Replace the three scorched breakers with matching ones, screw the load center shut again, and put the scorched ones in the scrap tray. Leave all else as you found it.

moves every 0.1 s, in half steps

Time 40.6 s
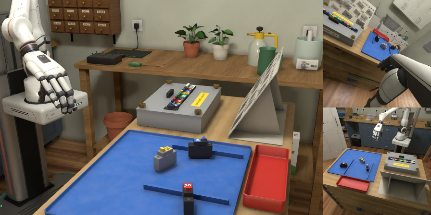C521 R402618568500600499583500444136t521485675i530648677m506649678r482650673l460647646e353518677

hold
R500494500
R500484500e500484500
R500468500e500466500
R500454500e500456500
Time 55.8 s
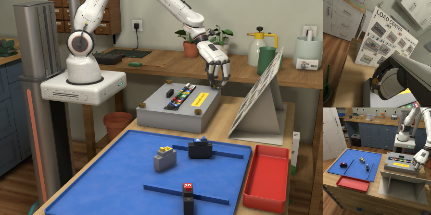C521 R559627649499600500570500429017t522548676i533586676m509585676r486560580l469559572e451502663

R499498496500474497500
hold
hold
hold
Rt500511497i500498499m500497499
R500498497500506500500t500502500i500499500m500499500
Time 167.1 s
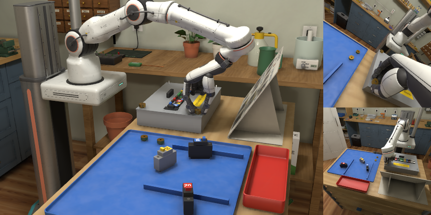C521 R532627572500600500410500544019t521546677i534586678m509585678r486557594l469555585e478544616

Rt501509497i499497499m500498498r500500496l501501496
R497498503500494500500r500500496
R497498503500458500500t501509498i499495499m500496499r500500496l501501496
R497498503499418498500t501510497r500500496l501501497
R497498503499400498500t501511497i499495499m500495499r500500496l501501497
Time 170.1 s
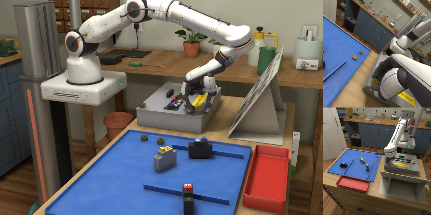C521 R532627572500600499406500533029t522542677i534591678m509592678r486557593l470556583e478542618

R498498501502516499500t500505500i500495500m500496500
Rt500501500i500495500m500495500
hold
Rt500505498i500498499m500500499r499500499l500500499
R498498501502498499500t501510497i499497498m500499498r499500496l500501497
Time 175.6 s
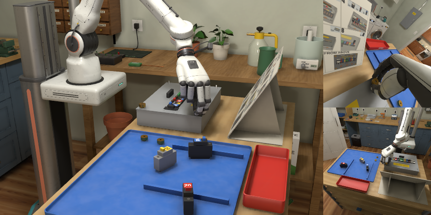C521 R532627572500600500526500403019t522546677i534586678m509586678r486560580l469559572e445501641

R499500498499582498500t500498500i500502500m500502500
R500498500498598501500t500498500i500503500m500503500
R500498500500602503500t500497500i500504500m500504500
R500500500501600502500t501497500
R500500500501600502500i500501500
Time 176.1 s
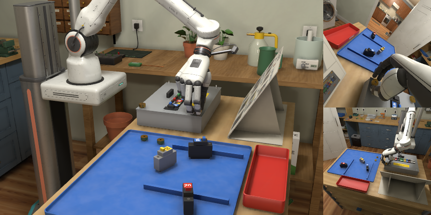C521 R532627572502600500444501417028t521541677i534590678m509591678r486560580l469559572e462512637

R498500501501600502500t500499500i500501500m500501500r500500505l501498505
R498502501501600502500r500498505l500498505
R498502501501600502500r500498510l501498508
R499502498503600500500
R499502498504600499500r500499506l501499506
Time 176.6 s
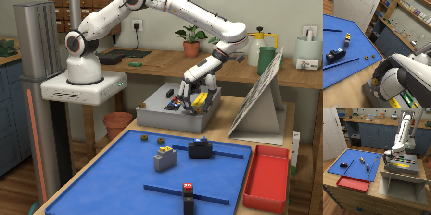C521 R532627572501600498400500496030t521541677i534591678m509591678r486558590l470556580e477533625

R499502498504592499500t500504500i500497500m500497500r500500504l500499504
R497500500503562500500t500505500i500496500m500495500
R498500501502528499500t500505500i500495500r500500502
R498498501502510499500t500505500i500495500m500495500
Rt499500500i500498500m500499500
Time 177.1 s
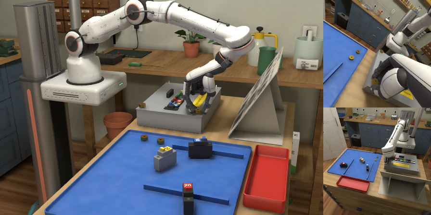C521 R532627572500600499410500543021t522545677i534587678m509587678r486557594l469555584e478543616

Rt500505498i499499499m500498499r500500499l501500499
Rt501509497i499498499m500497498r500500496l501501496
R498500501500490500500t501513496i499496498m500495497
R497498503499454498500r500500496l501501496
R496498501499416498500t501511497i499495498r500500496l501501496
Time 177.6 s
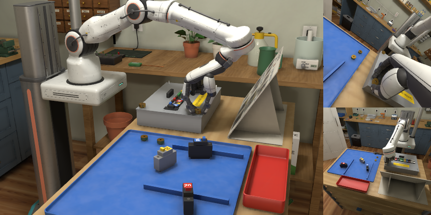C521 R532627572501600500405501530018t521547676i533586677m509586677r486557590l470556580e478541619

R496496501500400500500i499496499r500500496
R496496501498398501500m499495499r500501496l500501497
R497498500497398500500r500501496l500501497
R497498500497398500500
R497498500498398501500r499501496l500501497
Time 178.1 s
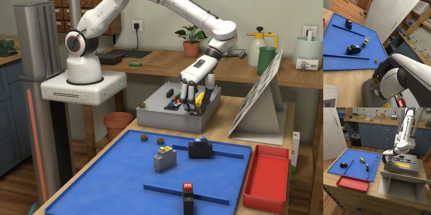C521 R532627572501600501415501447018t522546676i533585677m508585677r486558584l470558576e469519634

R497498500497400500500
R497498500497402500500
R496498498499402498500r500502498l500501499
R496500498499404498500
R497500500499408498500t501509498m500497499
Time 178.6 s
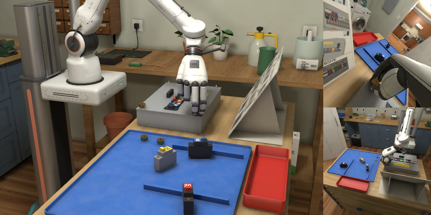C521 R532627572500600501493501400018t522546676i533585677m508585677r486559580l469559573e450503641

R497498500500440497500t500504499i500499500m500499500r500499500
R497498500500482497500t500499500i500501500m500501500r500498501l500499501
R499500498500532497500i500501500m500501500r500499501
R499500498499574498500t500498500i500502500m500502500
R500500500497594500500t500498500i500503500m500503500
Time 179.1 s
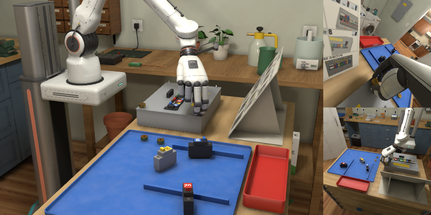C521 R532627572501600501511501401021t522544676i533587677m508586677r486559581l469559573e449503641

R500498500498600501500t500498500
R500498500501600502500t500498500i500501500
R500500500501600502500
R498502501501600502500m500502500r500500501l501500501
R498502501501600502500i500501500r500499503l501499502
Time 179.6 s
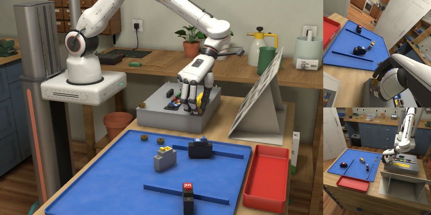C521 R532627572501600499420500439027t521541676i533589677m508590678r486559581l469559574e468518634

R498500501503600500500i500502500r500498509l502496505
R498500501503600500500m501501500l501497505
R499502498503600500500r500500504l501497505
R499502498503598500500t500501500m501499500r500500505l500500506
R499502498504570499500t500504500i500497500m500496500
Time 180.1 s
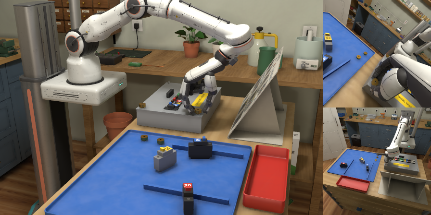C521 R532627572500600498402500519029t521541676i533591678m509591678r486557589l470555580e478540619

R498500501503536497500
R497498503502514499500t500504500m500496500
R498498501t500499500i500497500m500496500
Ri500497500m500496500
Ri500497500m500501500
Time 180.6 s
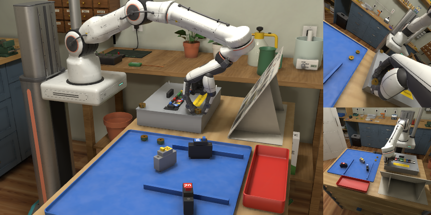C521 R532627572500600500410500544022t521544676i533587678m509586678r486557594l470555584e478543616

R498498501502496499500t500501500i500501500m500499500
R497500500502466499500t500506499i500499500m500497499r499501499l500500499
R497500500499426498500t501509498i500498499m499495498r500500496l501501496
R497498503497402500500t500507498
R497496503498396501500t500507498i499497499r500500496l501501496
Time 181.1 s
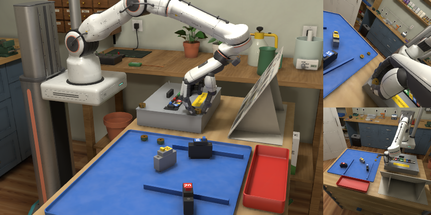C521 R532627572501600500400501508019t522546676i534587678m509585677r486557591l470556582e477534624

R498496501498398501500t499508498i499497499r500500496l501501497
R497496500497398500500t499509498i499496499r500500496l501501497
R496496501497398500500t499510497m501496499r500501496l500501497
R497496500497398500500r500501496l500501497
R497496500497400500500t499511497i500496499r499501496l500501497
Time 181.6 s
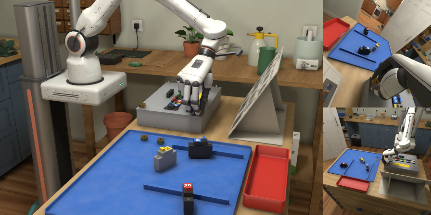C521 R532627572500600501437501422018t522546676i533586677m509584677r486557585l470557577e463512637

R497496500499404498500r499501496l500501497
R497498500499404498500
R497498500499402498500r500501498l500501498
R496496501500428497500t500505499i499498500m500498500r500501500l501500500
R497496500500468497500t501500500i500501500m500501500r500500501l500499501
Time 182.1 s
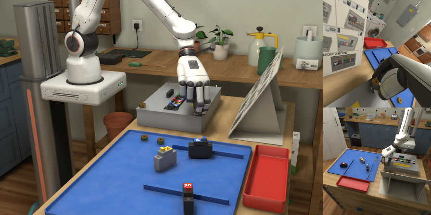C521 R532627572499600500522500402017t522546676i534586677m509584677r486558581l469559573e445501641

R497498500500518497500t500498500
R499498498499564498500t499498500i500501500m500502500
R500498500499590498500t499498500i500502500m500502500
R501498502498598501500t500498500i500503500m500503500
R500500500500600503500
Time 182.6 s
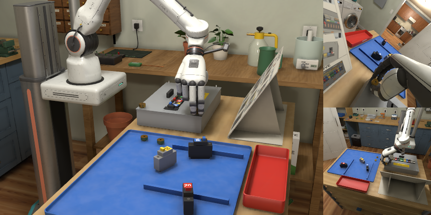C521 R532626572501600500471500404024t522543676i534589678m509587678r486558582l469558574e456507640

R500500500501600502500
R498500501501598502500i500501500m500504500r500498504l501499505
R498500501501600502500i500501500r500499508
R498502501501600502500i500502500r500499508
R498502501503600500500r500499504l500500502
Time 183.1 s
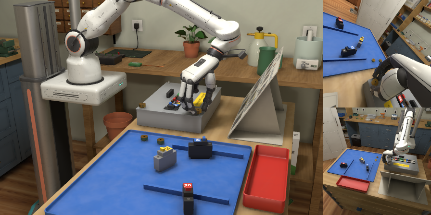C521 R532626572501600498406500467028t522542676i534591678m509592678r486557589l469557579e473526630

R500502500503602500500r500500503l500500502
R499502498503600500500r500500503l500500502
R497502500504580499500t500504500i500495500m500495500r500501504l501499505
R497500500503546497500i500491500
R498500501502520499500i500496500l501499503
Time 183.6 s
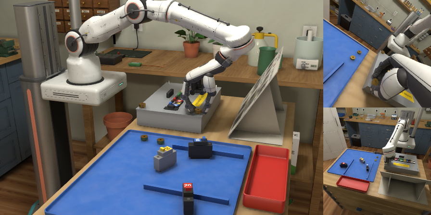C521 R532627572500600499409501541022t522544676i534588678m509588678r486557594l470556584e478542617

Rt499503500i500496500m500495500
Rt499500500i499499500m500499500
Rt500504499i499497499m500499499r500500497l500500498
Rt501506498i499496498m499498498r500500496l501500496
R498498501500476500500t501507498r500500496
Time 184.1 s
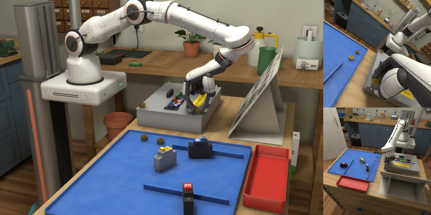C521 R532627572500600500410500544019t522546676i534586678m509586677r486557592l470556583e478543616

R498498501500436500500t501507498i499495499m500497499r500500496l501501496
R497496503500408500500t501507498r500500496l501501496
R497496503499400498500t500508498i499495499m500497499r500500496
R496498501497398500500t500510498i499494499m500497499r500501496l500501497
R497496500498396501500r500501496l500501497
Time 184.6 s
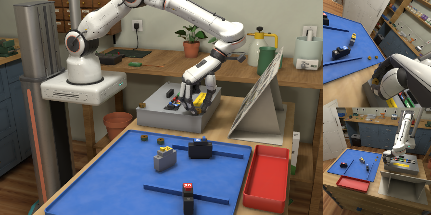C521 R532627572501600501403501476017t522546676i533585678m509585677r486557587l470557578e474526629

R497498500498398501500t500511497m500497499r499501496l500501497
R497498500497398500500i499495498r499501496l500501497
R497498500499400498500
R496498501499400498500
R497498500499402498500r500502499l500501499
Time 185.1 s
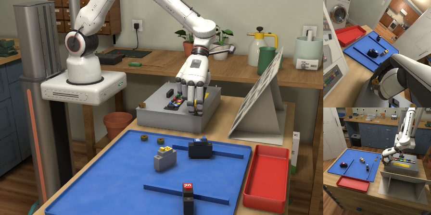C521 R532627572500600501473501404017t522546676i533584678m509584677r486558581l469559573e456507639

R497500500499404498500
R496498501499418498500t500506498i500497499m500498499r500501499
R496498501499456496500t500501500i500499500m500499500r500499500l500499500
R497498500499502496500t500499500i500501500m500501500l500499501
R497498500499552498500t500498500i499501500m500502500r500499501
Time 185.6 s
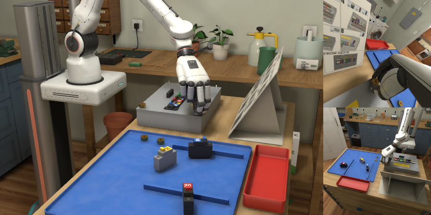C521 R532627572501600500525500403018t522545676i534585678m509585677r486558580l469559573e445501641

R499500498500584500500t500498500i500502500m500502500
R500500500500596500500t500498500i500502500m500503500l501500500
R500498500501600502500t500498500i500503500m500503500
R500498500500602503500
R500502503500598503500
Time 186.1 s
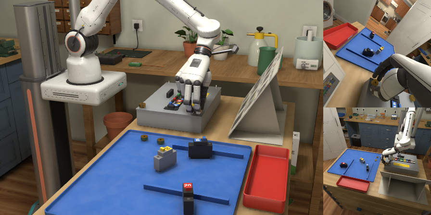C521 R532626571502600500449501414025t521542676i534588678m509588677r486558581l469559573e463512637

R500502503501598502500i500502500m500502500r500499503l500500503
R498500501503600500500i500502500m500502501r499501506l500499505
R500500500503600500500i500502500m500502501r500500507
R499502498503598500500r500499504l501497505
R499502498503600500500r500500503l501498505
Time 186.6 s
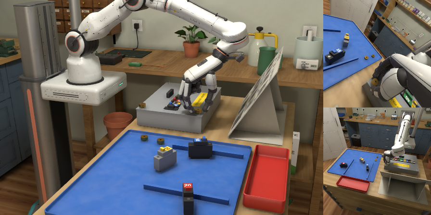C521 R532626572501600498400501499029t521541676i533591678m509591678r486558588l469557579e477533624

R497502500504590499500t500503500i500496500m500496500r500500506l501498506
R497502500504556499500t500504500m500495500r500500505l501500504
R497500500502524499500i500495500
R498498501502508499500t500503500i500495500m500495500
R498498501t500503500
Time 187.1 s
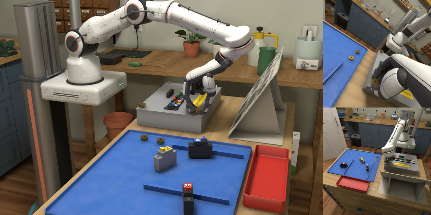C521 R532627572500600500410500544020t522545676i534586678m509586678r486557593l470555585e478543616

Rt500502500i500499500m500500499
Rt500505499i499499499m500499499r500500497l500500497
R498500501499486498500t501508497i499497498m500498498r500500496l501500496
R498500501499448498500t501507498m500497499r500500496
R496498501500414500500t501508498i500495499m500495499r500500496l501501496
